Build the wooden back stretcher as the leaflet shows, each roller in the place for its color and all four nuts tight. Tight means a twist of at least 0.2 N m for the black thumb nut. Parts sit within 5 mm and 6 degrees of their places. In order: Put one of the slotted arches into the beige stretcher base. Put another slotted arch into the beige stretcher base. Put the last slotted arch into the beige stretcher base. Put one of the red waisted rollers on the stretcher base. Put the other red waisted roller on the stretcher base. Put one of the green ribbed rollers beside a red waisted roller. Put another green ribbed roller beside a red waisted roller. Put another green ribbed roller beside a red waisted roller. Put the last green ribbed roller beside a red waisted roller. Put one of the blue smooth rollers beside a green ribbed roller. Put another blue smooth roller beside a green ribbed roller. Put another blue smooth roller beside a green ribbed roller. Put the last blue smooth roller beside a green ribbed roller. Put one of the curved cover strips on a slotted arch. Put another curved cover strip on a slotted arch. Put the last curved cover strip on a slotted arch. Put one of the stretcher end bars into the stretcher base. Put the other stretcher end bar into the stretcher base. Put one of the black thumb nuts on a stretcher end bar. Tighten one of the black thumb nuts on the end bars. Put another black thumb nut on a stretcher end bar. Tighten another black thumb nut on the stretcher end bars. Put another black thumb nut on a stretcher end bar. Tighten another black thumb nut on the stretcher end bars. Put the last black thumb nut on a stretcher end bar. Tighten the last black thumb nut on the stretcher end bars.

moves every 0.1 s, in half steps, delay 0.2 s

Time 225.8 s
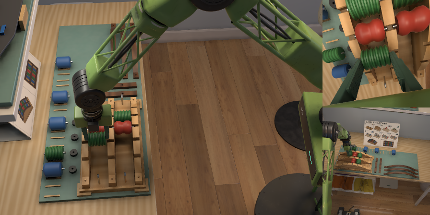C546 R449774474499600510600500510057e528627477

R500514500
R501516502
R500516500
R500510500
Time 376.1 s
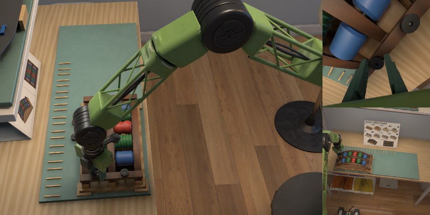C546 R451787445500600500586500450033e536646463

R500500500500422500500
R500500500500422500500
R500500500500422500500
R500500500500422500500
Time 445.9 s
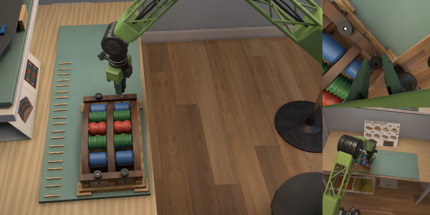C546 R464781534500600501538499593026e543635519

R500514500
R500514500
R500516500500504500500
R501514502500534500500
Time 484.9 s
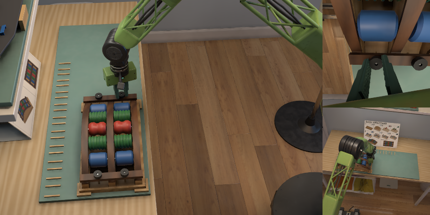C546 R465787534500600499404500471024e541638520

R498500501500578500500
R498500501500578500500
R498500501500578500500
R498500501500578500500
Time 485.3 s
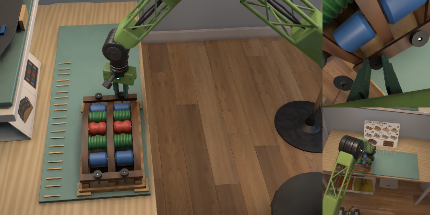C546 R464787534500600500407500538024e541638520

R498500501500578500500
R498500501500578500500
R498500501500578500500
R500500500500578500500
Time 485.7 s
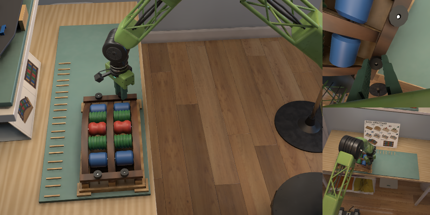C546 R464787534500600500446500584024e541638519

R500500500500574500500
R500500500500546500500
hold
hold
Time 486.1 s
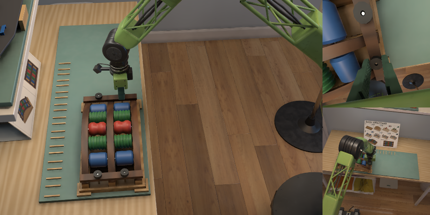C546 R464787534500600500494500600024e541638519

hold
R500500500500496500510
R500500500500486500509
R500500500500460500500
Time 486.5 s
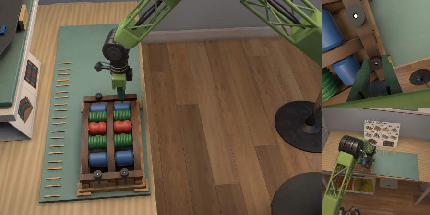C546 R464787534500600500500500600024e541638519

R500500500500432500500
R500500500500420500500
R500500500500420500500
R500500500500420500500
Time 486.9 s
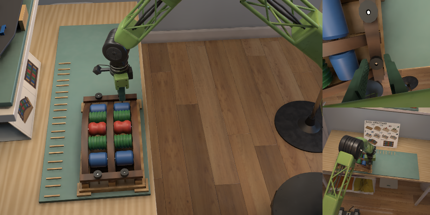C546 R464787534500600500471500596033e541638519

R500500500500420500500
R500500500500420500500
R500500500500420500500
R500500500500420500500
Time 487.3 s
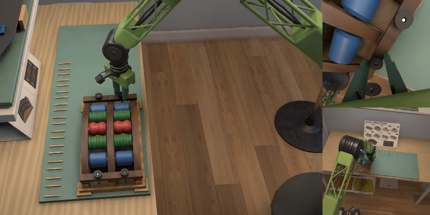C546 R464787534500600500416500554033e541638519

R500500500500420500500
R500500500500420500500
R500500500500420500500
R500500500500420500500
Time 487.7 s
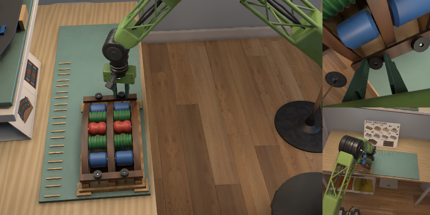C546 R464787534500600500400500503033e541638520

R500500500500420500500
R500500500500420500500
R500500500500420500500
R500500500500420500500
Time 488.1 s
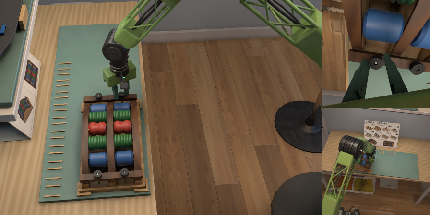C546 R464787534500600500417500444033e541638520

R500500500500420500500
R500500500500420500500
R500500500500420500500
R500500500500420500500
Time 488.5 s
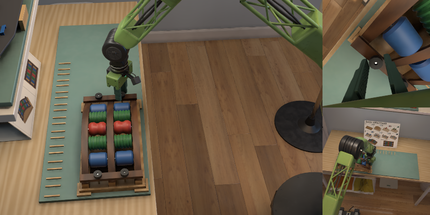C546 R464787534500600500472500404033e541638520

R500500500500418500500
R500500500500418500500
R500500500500420500500
R500500500500420500500
